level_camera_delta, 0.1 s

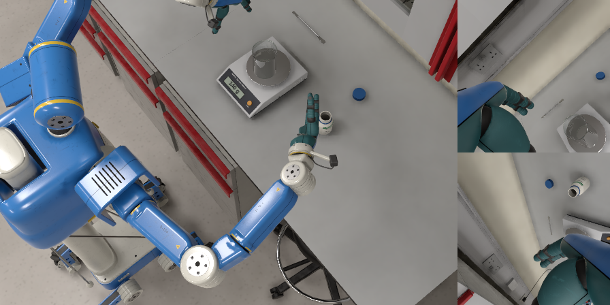R 132 1434 795, 7 -52 85, 16 85 51, 96, tips 15 -12 123, 21 106 124, 4 106 125. L -78 1440 1063, 0 100 0, -78 0 -62, 96, tips 15 12 123, 21 -106 124, 4 -106 125. Camera 1866, -5 91 41, 100 6 0

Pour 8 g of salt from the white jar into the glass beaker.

R560519483517534549500t500500500i500500500m500500500 L500500500500500500500
